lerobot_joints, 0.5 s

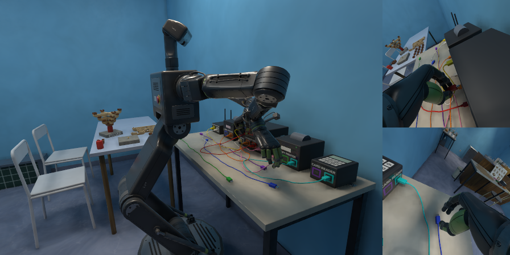R joints 100 69 -132 133 -123 104 -8, 298 -403 95, 8 -9 -99, -20 -98 7, 24, tips 15 27 124, 24 66 125, 6 66 125, -10 40 66, -22 40 59. L joints 86 -13 -106 70 -97 115 3, 434 -27 116, 17 8 -98, 12 -99 -6, 6, tips 15 -35 125, 24 -56 126, 7 -55 126, -10 -43 56, -22 -42 51. Torso joints 427. Base. Camera -274 -994 444, 35 91 -24, 93 -37 -5
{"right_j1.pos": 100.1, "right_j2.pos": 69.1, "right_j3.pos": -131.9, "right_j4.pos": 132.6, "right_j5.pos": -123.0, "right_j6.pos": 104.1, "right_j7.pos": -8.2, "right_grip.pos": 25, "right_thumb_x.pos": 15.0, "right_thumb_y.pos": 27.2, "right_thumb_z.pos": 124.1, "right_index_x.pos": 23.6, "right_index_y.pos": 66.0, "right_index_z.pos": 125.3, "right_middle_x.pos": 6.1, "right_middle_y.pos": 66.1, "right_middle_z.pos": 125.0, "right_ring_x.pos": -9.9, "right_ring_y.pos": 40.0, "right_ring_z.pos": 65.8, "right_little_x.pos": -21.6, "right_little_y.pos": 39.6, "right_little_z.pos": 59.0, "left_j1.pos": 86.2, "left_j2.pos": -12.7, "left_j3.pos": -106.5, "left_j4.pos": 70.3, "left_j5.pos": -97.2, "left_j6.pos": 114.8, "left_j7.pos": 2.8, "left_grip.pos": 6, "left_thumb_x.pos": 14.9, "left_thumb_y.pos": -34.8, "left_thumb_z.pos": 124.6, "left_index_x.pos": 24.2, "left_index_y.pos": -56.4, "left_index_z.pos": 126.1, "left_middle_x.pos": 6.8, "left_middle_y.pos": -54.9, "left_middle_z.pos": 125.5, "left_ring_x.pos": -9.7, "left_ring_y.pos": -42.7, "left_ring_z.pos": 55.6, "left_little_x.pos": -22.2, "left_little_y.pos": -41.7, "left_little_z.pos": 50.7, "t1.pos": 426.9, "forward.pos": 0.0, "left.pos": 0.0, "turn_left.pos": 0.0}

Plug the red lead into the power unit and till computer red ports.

{"right_j1.pos": 100.1, "right_j2.pos": 69.1, "right_j3.pos": -131.9, "right_j4.pos": 132.5, "right_j5.pos": -123.0, "right_j6.pos": 104.1, "right_j7.pos": -8.2, "right_grip.pos": 25, "right_thumb_x.pos": 14.7, "right_thumb_y.pos": 26.7, "right_thumb_z.pos": 123.8, "right_index_x.pos": 23.6, "right_index_y.pos": 65.9, "right_index_z.pos": 125.3, "right_middle_x.pos": 6.1, "right_middle_y.pos": 66.8, "right_middle_z.pos": 125.1, "right_ring_x.pos": -10.0, "right_ring_y.pos": 40.1, "right_ring_z.pos": 64.9, "right_little_x.pos": -21.2, "right_little_y.pos": 39.8, "right_little_z.pos": 58.6, "left_j1.pos": 85.5, "left_j2.pos": -13.3, "left_j3.pos": -105.3, "left_j4.pos": 66.9, "left_j5.pos": -99.4, "left_j6.pos": 115.5, "left_j7.pos": -0.2, "left_grip.pos": 0, "left_thumb_x.pos": 16.9, "left_thumb_y.pos": -54.6, "left_thumb_z.pos": 117.4, "left_index_x.pos": 21.7, "left_index_y.pos": -45.5, "left_index_z.pos": 122.1, "left_middle_x.pos": 5.6, "left_middle_y.pos": -44.8, "left_middle_z.pos": 120.7, "left_ring_x.pos": -10.7, "left_ring_y.pos": -42.4, "left_ring_z.pos": 55.8, "left_little_x.pos": -22.0, "left_little_y.pos": -41.7, "left_little_z.pos": 50.7, "t1.pos": 426.7, "forward.pos": 0.2, "left.pos": 0.1, "turn_left.pos": 0.0}
